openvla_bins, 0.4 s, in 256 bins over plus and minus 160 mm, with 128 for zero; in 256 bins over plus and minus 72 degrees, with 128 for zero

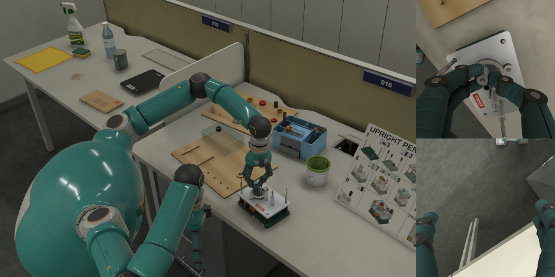R -29 285 1257, 7 80 59, -6 -59 81, 126, tips 0 -75 146, 12 74 147, -12 74 147. L 171 155 1619, 2 82 58, 98 -13 15, 5, tips 0 11 145, 12 -11 146, -12 -10 147. Base. Camera 1196, -7 -80 -59

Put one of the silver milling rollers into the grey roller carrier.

128 128 128 128 128 128 255 128 128 128 128 128 128 128 128 128 128 132 131 128 128 128 0 128 129 129 128 127 129 128 127 129 128 128 128
